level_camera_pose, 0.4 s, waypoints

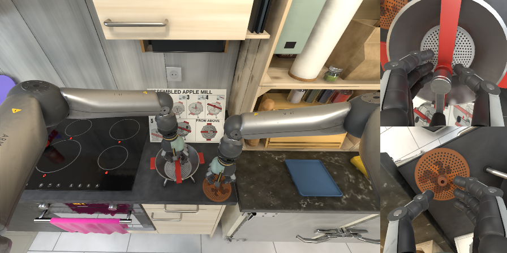R 124 649 327, -3 100 1, -94 -3 34, 33, tips 0 -26 145, 23 24 147, 0 24 147, -23 24 147. L -59 616 408, 11 99 -4, -98 11 -14, 34, tips 0 27 145, 23 -24 146, 0 -25 146, -23 -25 146. Base. Camera 699, 0 71 71, 100 0 0
R531662332497600501406497534033t500500500i500500500m500500500r500500500 L485654352511599496402511486034t500500500i500500500m500500500r500500500 B500500500

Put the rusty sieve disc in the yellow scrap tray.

R531662332496600501406496534032m500499500 L485652352506600498401506487035t500501500i500499500r500499500
